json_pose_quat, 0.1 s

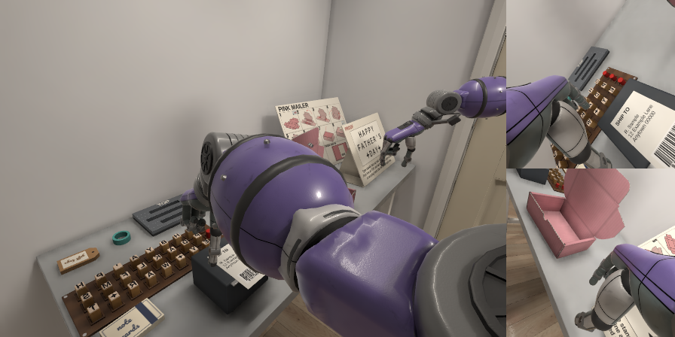R 383 -285 132, 1 0 -100, 81 59 0, 32, tips 15 15 124, 15 79 126, 6 43 74, -10 40 66. L 514 381 129, 4 17 -98, -94 33 2, 58, tips 15 3 124, 15 -96 125, 6 -44 75, -10 -40 66. Base. Camera 177 614 449, 62 -68 -39, -73 -68 1
{"right": {"position": [0.383, -0.285, 0.132], "rotation": [0.003, 0.451, 0.892, 0.000], "gripper": 0.032, "thumb": [0.015, 0.015, 0.124], "index": [0.015, 0.079, 0.126], "middle": [0.006, 0.043, 0.074], "ring": [-0.010, 0.040, 0.066]}, "left": {"position": [0.514, 0.381, 0.129], "rotation": [0.066, -0.576, 0.813, 0.057], "gripper": 0.058, "thumb": [0.015, 0.003, 0.124], "index": [0.015, -0.096, 0.125], "middle": [0.006, -0.044, 0.075], "ring": [-0.010, -0.040, 0.066]}, "base": [0.000, 0.000, 0.000]}

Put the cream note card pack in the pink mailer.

{"right": {"position": [0.381, -0.289, 0.131], "rotation": [0.003, 0.461, 0.887, -0.002], "thumb": [0.015, 0.014, 0.124]}, "left": {"position": [0.523, 0.428, 0.123], "rotation": [0.070, -0.639, 0.763, 0.063], "gripper": 0.057, "thumb": [0.015, 0.002, 0.124]}}
